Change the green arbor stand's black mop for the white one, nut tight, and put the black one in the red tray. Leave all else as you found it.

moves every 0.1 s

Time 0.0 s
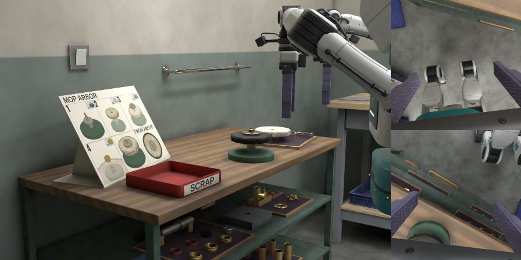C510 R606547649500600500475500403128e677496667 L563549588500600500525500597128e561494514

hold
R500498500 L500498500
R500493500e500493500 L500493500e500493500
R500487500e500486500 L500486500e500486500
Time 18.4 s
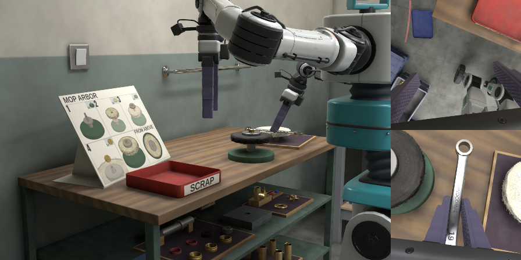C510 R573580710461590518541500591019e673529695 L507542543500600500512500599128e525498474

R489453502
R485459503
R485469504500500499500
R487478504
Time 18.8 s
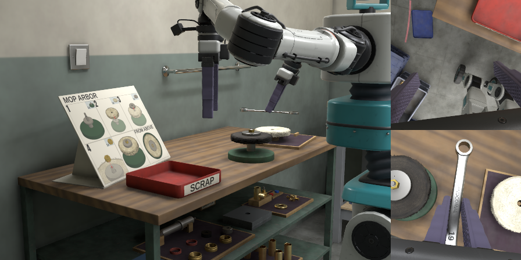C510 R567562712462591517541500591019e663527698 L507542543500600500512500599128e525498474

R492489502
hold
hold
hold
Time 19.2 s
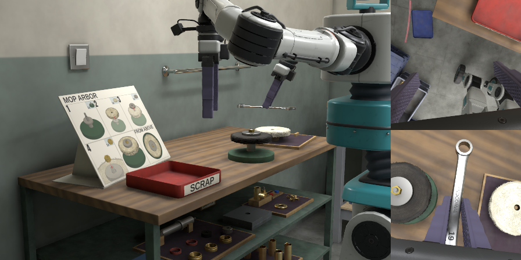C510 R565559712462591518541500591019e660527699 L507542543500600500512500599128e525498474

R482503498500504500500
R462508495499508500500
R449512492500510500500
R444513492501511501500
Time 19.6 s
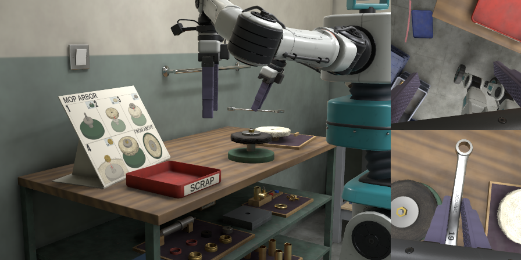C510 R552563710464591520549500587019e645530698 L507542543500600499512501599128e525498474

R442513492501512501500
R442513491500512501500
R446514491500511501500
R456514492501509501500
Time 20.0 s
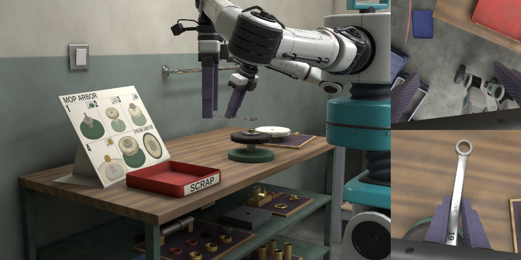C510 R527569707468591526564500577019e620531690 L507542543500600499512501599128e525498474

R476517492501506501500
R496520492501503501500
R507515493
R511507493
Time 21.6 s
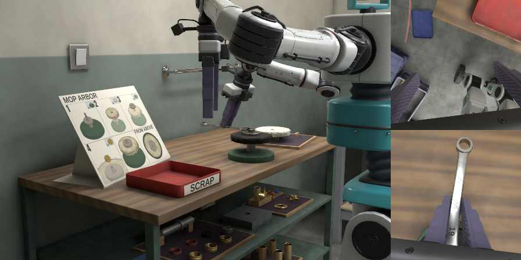C510 R524576703470591528569500573019e617534687 L507542543500600500512500599128e525498474

R491476509501498501500
R503465509501496501500
R527470510500493501500
R548483510500490500500
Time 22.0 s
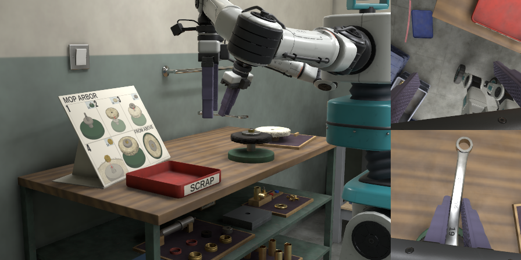C510 R526565707467590527564500577019e619529690 L507542543500600500512500599128e525498474

R558491510500489500500
R559492508499488499500
R557493507499488499500
R553494507500489499500
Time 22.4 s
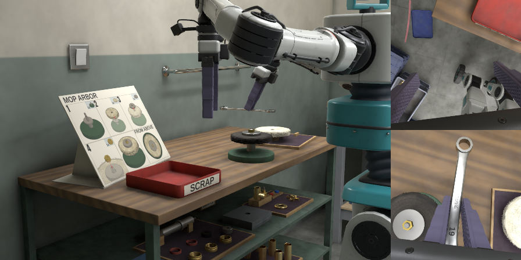C510 R551561711462590521549500587019e646529698 L507542543500600500512500599128e525498474

R543495506500492499500
R531496504499494499500
R516498501
R505499501
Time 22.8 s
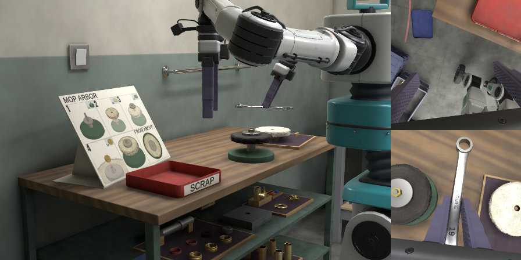C510 R565559712461591517541500591019e661526699 L507542543500600500512500599128e525498474

hold
R500500500
R497500498
R484503494
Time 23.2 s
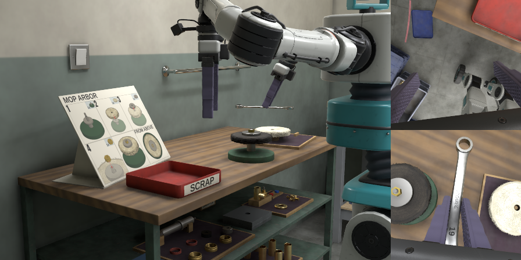C510 R565559712461591517541500591019e660526699 L507542543500600500512500599128e525498474

R468507490501500500500
R455510486
R449511483
R447511482
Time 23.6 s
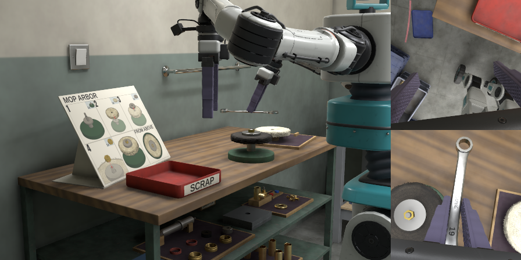C510 R547563707462591517541500591019e642530697 L507542543500600499512501599128e525498474

R446511482500501501500
R446511482
R448511482
R456512484
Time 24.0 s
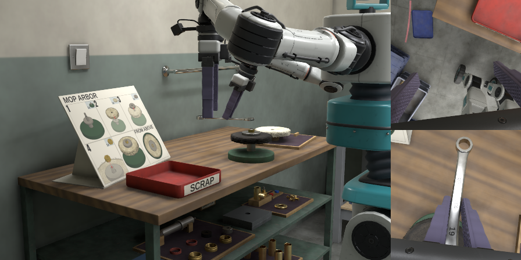C510 R524569699463591517542500591019e620531690 L507542543500600499512501599128e525498474

R467514487
R486517491
R504517495
R512511498
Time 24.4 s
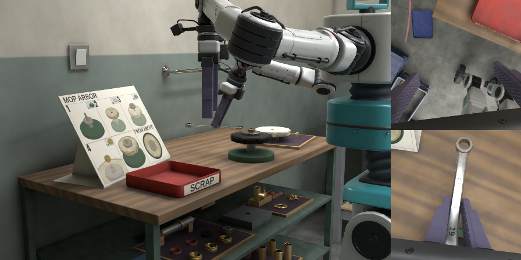C510 R516576694462591518542500591019e615533686 L507542543500600500512500599128e525498474

R513504499
R512501498
R513500498
R513499498
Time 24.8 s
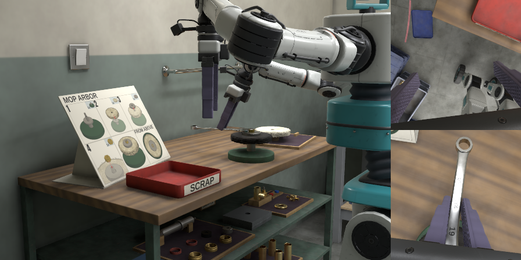C510 R521577694461590518542500591019e620535688 L507542543500600500512500599128e525498474

R513500499
R510501500
hold
hold
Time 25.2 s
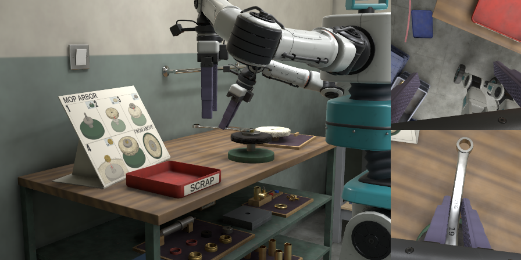C510 R523576693459589518543501590019e622536689 L506542543500600500512500599128e525498474

R499502501
R490502503
R482494504
R481487504
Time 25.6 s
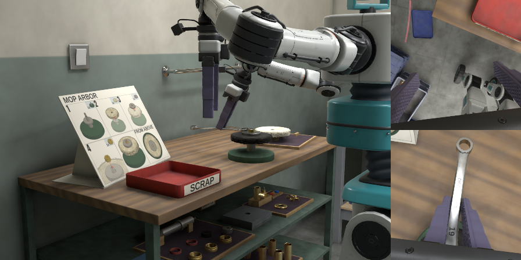C510 R519576695462591517542500591019e617533687 L507542543500600500512500599128e525498474

R494473507e490490499
R513464511e506490508
R536472516
R553486519
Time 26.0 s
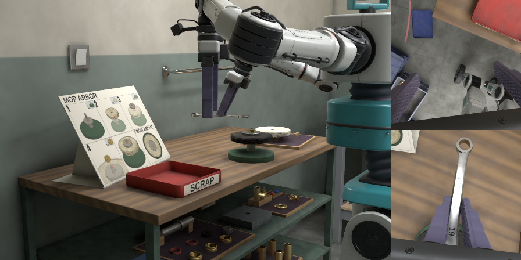C510 R524564699461590518542500591019e620530690 L507542543500600500512500599128e525498474

R561493520
R563493520500499499500
R561493520
R556494519
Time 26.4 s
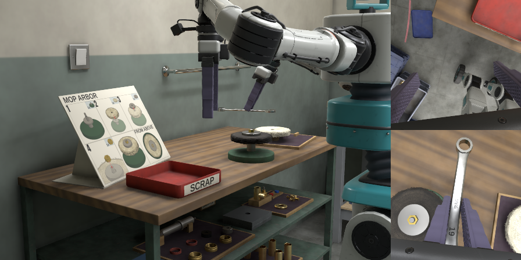C510 R550561708461590518541500591019e645530698 L507542543500600500512500599128e525498474

R546495515
R533496510
R518498505
hold
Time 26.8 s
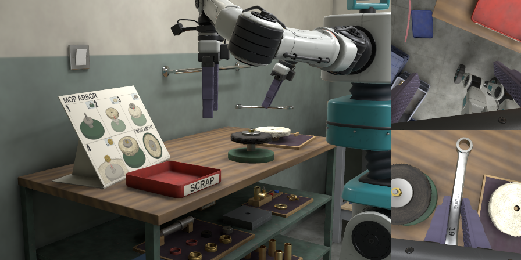C510 R565559712461590518541500591019e660527699 L507542543500600500512500599128e525498474

hold
hold
R481506501500509500500
R460512502499519500500
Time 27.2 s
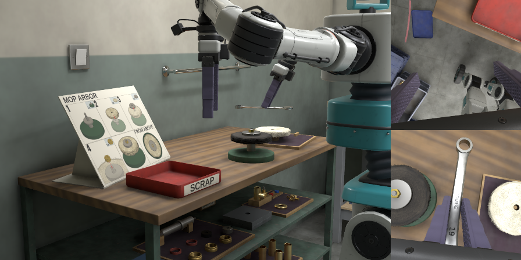C510 R562560713462591519546500589019e657528699 L507542543500600500512500599128e525498474

R446516502500525500500
R442517502501528501500
R443516501501528501500
R448517500501526501500
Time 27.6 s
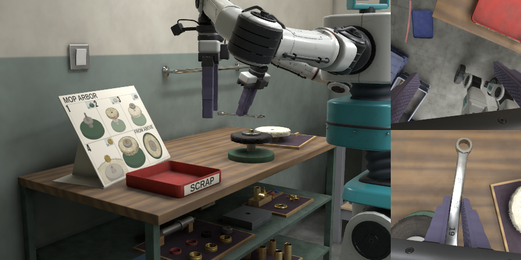C510 R538567714474591532577500564019e627531693 L507542543500600499512501599128e525498474

R466520496501519501500
R486522491501511501500
R500517490e501503499
R507509490e508501504
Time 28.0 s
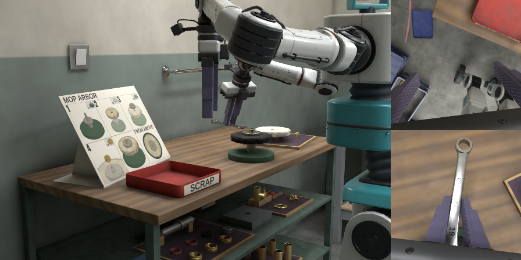C510 R530576711480591537588500548019e617532687 L507542543500600500512500599128e525497474

R510503490e509503504
R510501489e508504503
R510500490
R510500491
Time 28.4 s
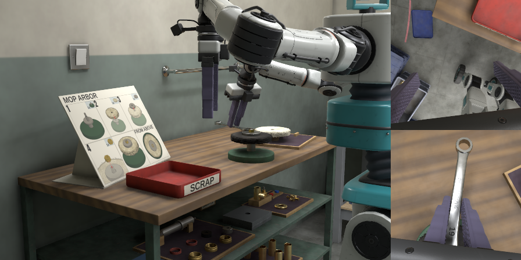C510 R533577707479590537588501548019e620534689 L507542543500600500512500599128e525498474

R508501494
hold
R506501493498499497500
R505501493
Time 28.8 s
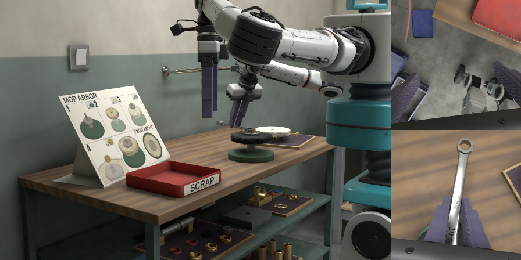C510 R534576707478590539589501546019e621534689 L507542543500600499512501599128e525498474

hold
R504501494
R498501500
R491500507
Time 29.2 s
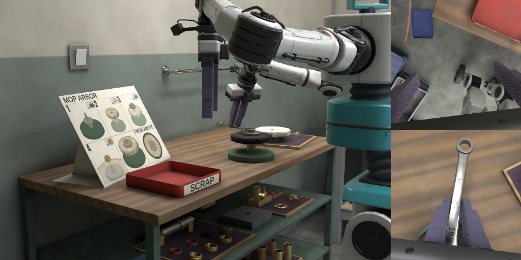C510 R534577707480591537588500547019e620534689 L507542543500600500512500599128e525498474

R486493513
R488487514500498500500
R499474512501494501500
R514464510501488501500
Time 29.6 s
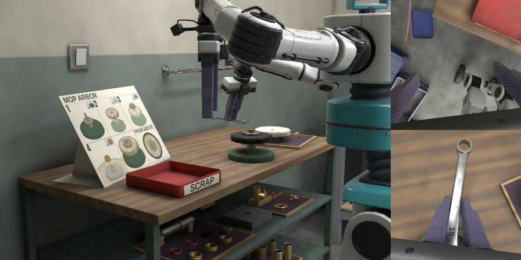C510 R531569713477591536585500553019e617529689 L507542543500600500512500599128e525498474

R536470505500480500500
R553483501499474500500
R559490499500471500500
R557491497500472499500
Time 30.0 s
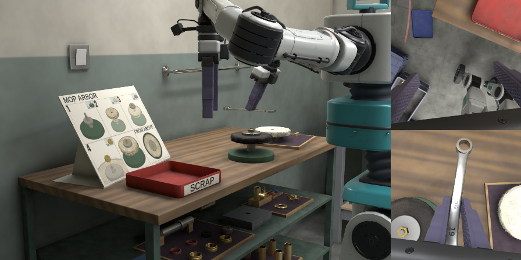C510 R553561713465590525558500581019e643527698 L507542543500600500512500599128e525498474

R546492497499478499500
R533494498499484499500
R518498499
R506500499500498500500
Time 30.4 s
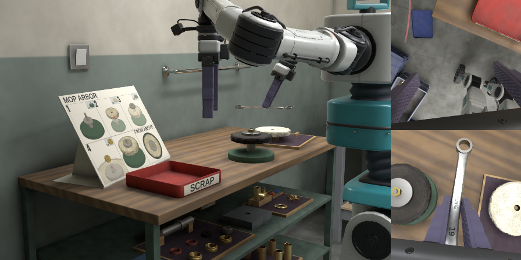C510 R565559712461591517541500591019e661524699 L507542543500600500512500599128e525498474

hold
hold
R509502518
R519505536
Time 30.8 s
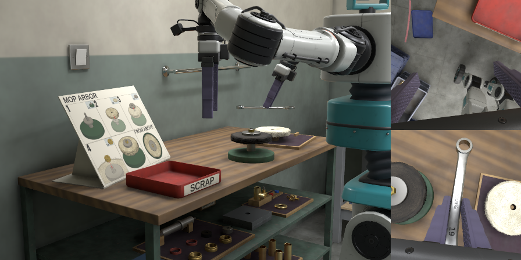C510 R568560717461591517541500591019e663523699 L507542543500600500512500599128e525498474

R526507548500501500500
R528508553501502501500
R529508555501502501500
R529508556501502501500
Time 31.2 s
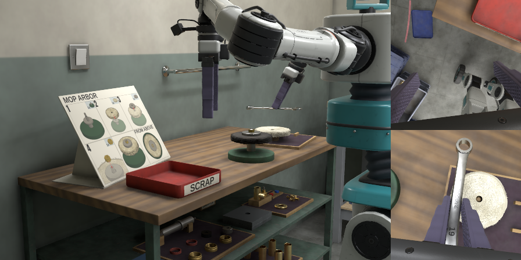C510 R580563740460590518543501590019e673520698 L507542543500600500512500599128e525498474

R529509556
R529509555501502500500
R529509555502502501500
R528511554502502501500
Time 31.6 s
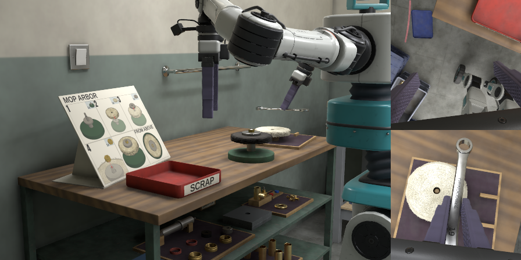C510 R593568764459589519544501590019e673520698 L507542543500600500512500599128e525498474

R526518549501502500500
R521524542501502500500
R515526531
R509523519
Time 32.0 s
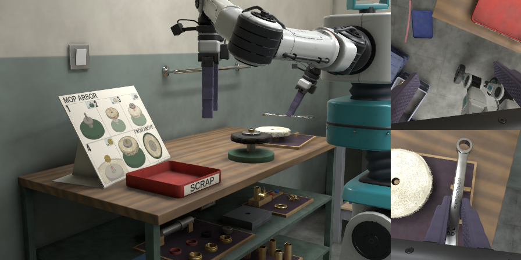C510 R602578780459589520546501589019e664522700 L507542543500600500512500599128e525498474

R504513509
R501504502
hold
hold
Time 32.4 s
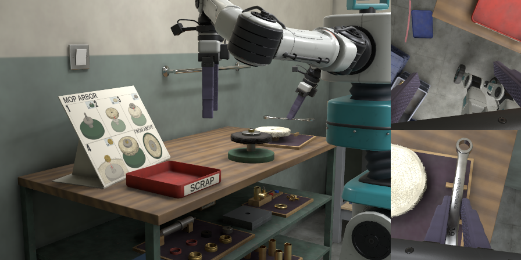C510 R602581782460589521546500589019e662523700 L507542543500600500512500599128e525498474

R499513500
R499527500
R500529500500501501500
R500522500
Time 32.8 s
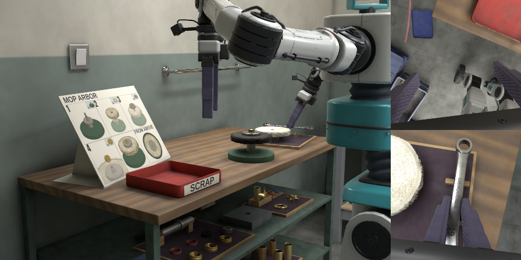C510 R602591782459589521547500588019e660526699 L507542543500600500512500599128e525498474

R500517499
R500513499
R501507500
R500502500500500500521
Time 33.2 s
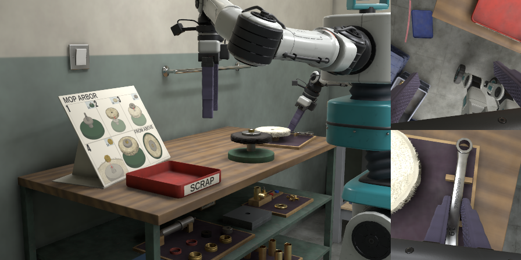C510 R602596782459589521547500588019e659528698 L507542543500600500512500599128e525498474

hold
hold
hold
hold
hold
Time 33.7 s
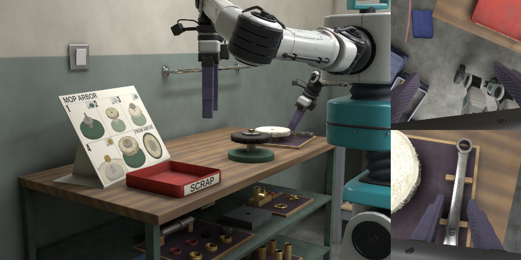C510 R602596782459589521547500588040e659528698 L507542543500600500512500599128e525498474

hold
hold
R500483500
R499465498500501500496
R496452492498504500500
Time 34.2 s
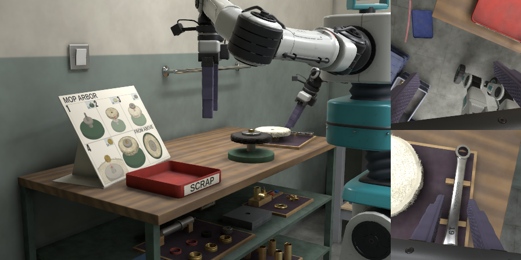C510 R602588782459589522548500588040e662525699 L507542543500600500512500599128e525498474

R492449484495507499500
R486450476493512499500
R482456467490517500500
R478470457488522500500
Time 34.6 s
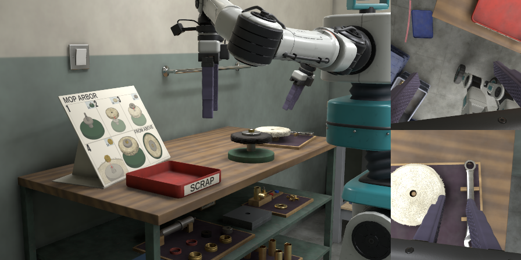C510 R596567771464591520562508578036e666519700 L507542543500600500512500599128e525498474

R473483450487525499500
R471493447486527498500
R470497446486529499500
R470499445487530498500
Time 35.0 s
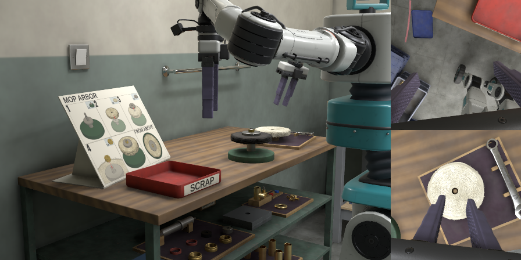C510 R584562749472595515588519544036e664520700 L507542543500600499512501599128e525498474

R470499445488530497500
R469499445489530497500e466511499
R470499445490530497500e464511497
R471498445490530497500e465498499
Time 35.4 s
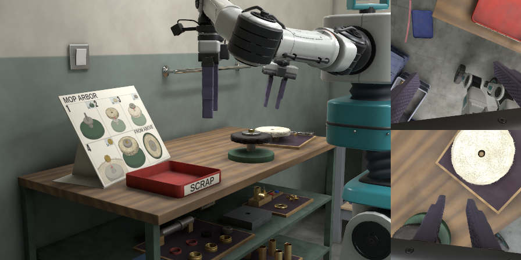C510 R571561725482598510598518498036e650524700 L507542543500600499512501599128e525498474

R470497446491530496500e468483501
R471498446492530495500e466477500
R471498446493531495500e464476497
R472498448494530495500e461478493
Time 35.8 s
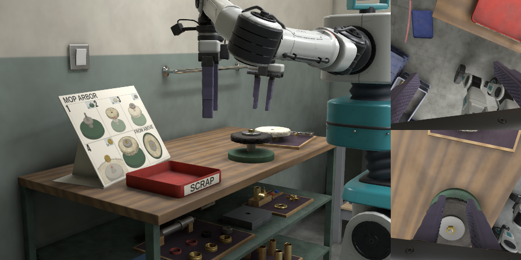C510 R558560702493600505588509453036e635515700 L507542543500600500512501599128e525498474

R474497451494528496500e464482491
R479498461496523497500e471485491
R486499472497516497500
R492499486498508498500
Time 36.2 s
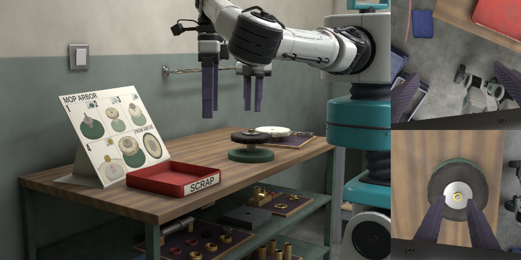C510 R549559684500600501567501426036e621509696 L507542543500600500512500599128e525498474

R497500496499503500500
R500500500
hold
R500503500500499500500
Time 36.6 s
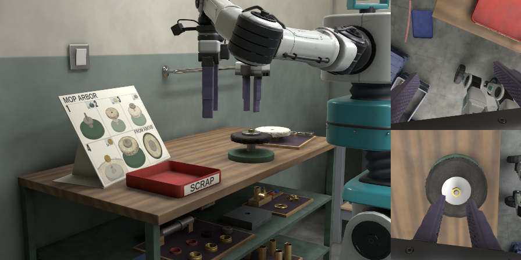C510 R548559683500600500565500424036e620509695 L507542543500600500512500599128e525498474

R500517500500498500500
R500531500500496500500
R501534500
R501529500500498500500
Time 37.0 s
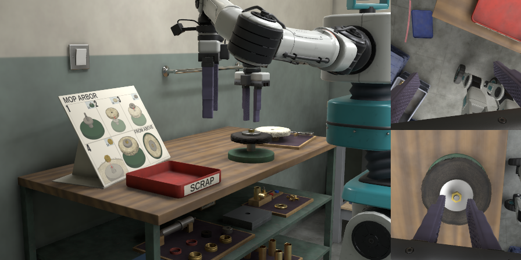C510 R548570683500600500568500426036e621514695 L507542543500600500512500599128e525498474

R500523500
R500518500
R500510499
R500504500
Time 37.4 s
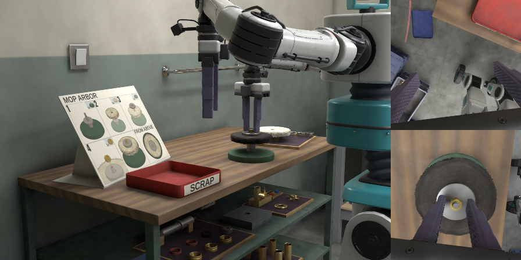C510 R548578683500600500568500427036e622517695 L507542543500600500512500599128e525498474

hold
R500500500
R500500500500499500464
hold
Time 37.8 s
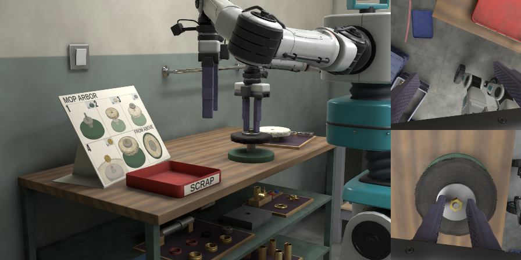C510 R548578683500600500569500428036e622517695 L507542543500600500512500599128e525498474

hold
hold
hold
hold
R500499500500497500500
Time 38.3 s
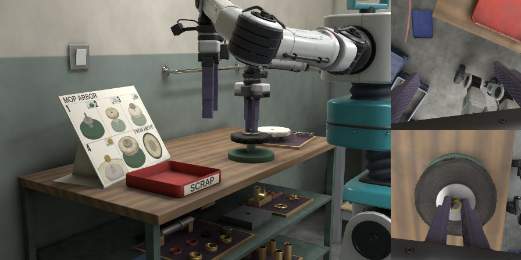C510 R548578683500600500569500428018e622517695 L507542543500600500512500599128e525498474

R500499500500479500500
R500499500500460500500
R500499500500451500500
R500499500500449500500
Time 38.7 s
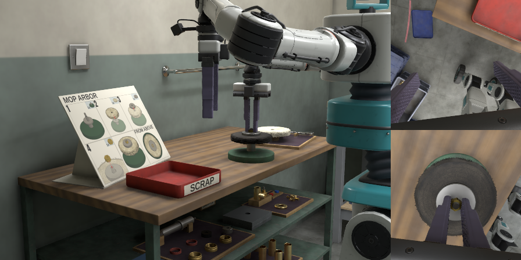C510 R548578683500600500595500470018e622516695 L507542543500600500512500599128e525498474

R500499500500449500500
R500499500500449500500
R500499500500449500500
R500499500500449500500
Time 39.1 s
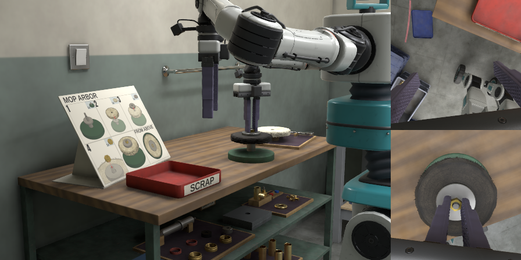C510 R548578683500600500589500545018e622515695 L507542543500600500512500599128e525498474

R500499500500450500500
R500499500500450500500
R500499500500449500500
R500499500500449500500
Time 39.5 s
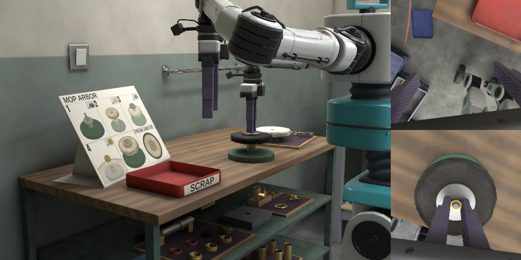C510 R548578683500600500533500594018e622514696 L507542543500600500512500599128e525498474

R500499500500449500500
R500499500500449500500
R500499500500449500500
R500499500500449500500
